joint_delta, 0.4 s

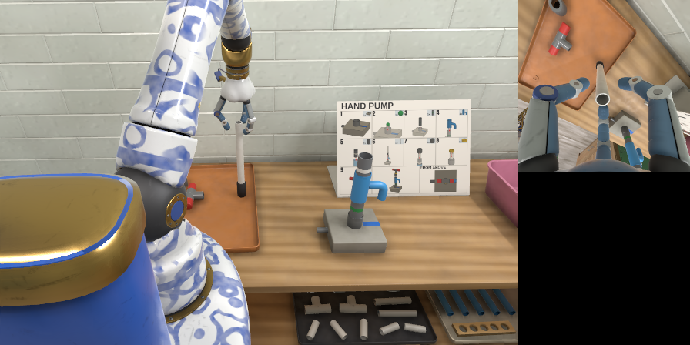R joints 27 34 18 90 -10 51 76, 580 -120 1011, 12 2 -99, 12 -99 0, 49, tips 0 -32 146, 28 16 146, -29 16 146. Torso joints 581. Base. Camera -340 -145 1442, 84 -3 -54, -4 -100 -1

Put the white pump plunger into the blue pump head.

R503499499508500493498490t500505500i496498500m504498500 B500500500
